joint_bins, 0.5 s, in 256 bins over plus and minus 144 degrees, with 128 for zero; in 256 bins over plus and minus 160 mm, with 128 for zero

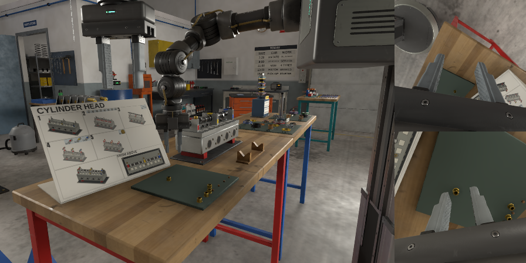R joints 87 10 -123 87 -57 -1 55, 514 -114 100, 0 0 -100, -92 -38 0, 30. L joints 118 41 -116 124 -73 13 -97, 447 280 335, 0 1 -100, 100 5 0, 48. Torso joints 933. Base. Camera 196 679 343, 27 -94 -21, -96 -28 0

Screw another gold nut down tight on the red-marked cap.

124 122 123 119 134 130 106 70 128 128 128 128 128 128 128 110 128 128 128 128
